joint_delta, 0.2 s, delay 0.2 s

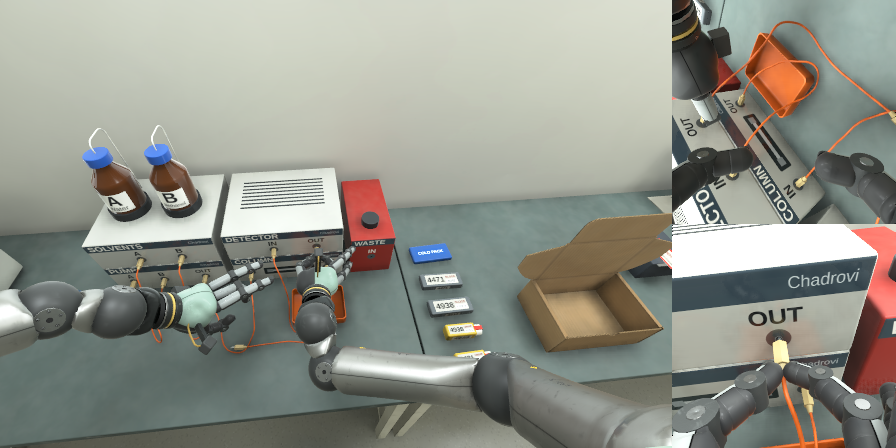R joints 28 11 -83 85 69 -50 113, 600 -5 142, 91 -5 -40, -6 -100 0, 0, tips 0 -10 145, 23 87 141, 0 7 146, -23 80 145. L joints 64 71 -97 123 -24 -9 64, 459 162 183, 33 -59 -73, -36 64 -68, 40, tips 0 30 129, 23 -103 129, 0 -28 131, -23 -102 129. Torso joints 854. Base. Camera 132 -5 798, 66 -6 -75, -10 -100 0

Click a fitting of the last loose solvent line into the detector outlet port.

R515499508484467492528501t500522488i500500500m500467479r500500500 L501496500494499503501501t500501501i500500500m500500500r500500500 B500500500
